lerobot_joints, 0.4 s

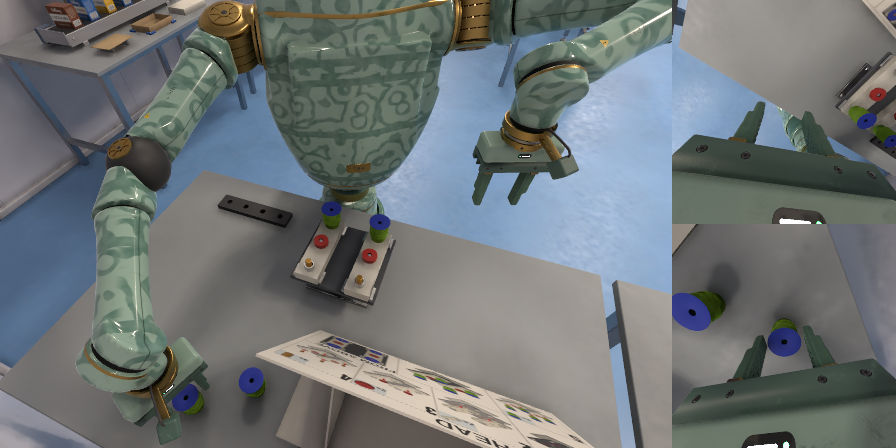R joints 77 33 -77 45 106 -96 -1, 607 -362 45, 1 0 -100, 65 -76 0, 52. L joints 124 47 -114 122 132 -93 89, 398 199 228, 1 0 -100, -13 -99 0, 52. Torso joints 353. Base. Camera 788 -118 655, -65 6 -76, 12 99 -3
{"right_j1.pos": 77.1, "right_j2.pos": 33.4, "right_j3.pos": -77.2, "right_j4.pos": 45.4, "right_j5.pos": 106.2, "right_j6.pos": -95.6, "right_j7.pos": -0.5, "right_grip.pos": 47, "left_j1.pos": 124.1, "left_j2.pos": 47.4, "left_j3.pos": -114.3, "left_j4.pos": 121.8, "left_j5.pos": 131.8, "left_j6.pos": -92.8, "left_j7.pos": 89.1, "left_grip.pos": 47, "t1.pos": 352.9, "forward.pos": 0.0, "left.pos": 0.0, "turn_left.pos": 0.0}

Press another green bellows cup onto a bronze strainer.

{"right_j1.pos": 76.9, "right_j2.pos": 34.1, "right_j3.pos": -77.4, "right_j4.pos": 46.8, "right_j5.pos": 105.7, "right_j6.pos": -95.2, "right_j7.pos": 0.1, "right_grip.pos": 26, "left_j1.pos": 124.0, "left_j2.pos": 47.4, "left_j3.pos": -114.3, "left_j4.pos": 121.7, "left_j5.pos": 131.8, "left_j6.pos": -92.8, "left_j7.pos": 89.1, "left_grip.pos": 47, "t1.pos": 352.9, "forward.pos": 0.0, "left.pos": 0.0, "turn_left.pos": 0.0}
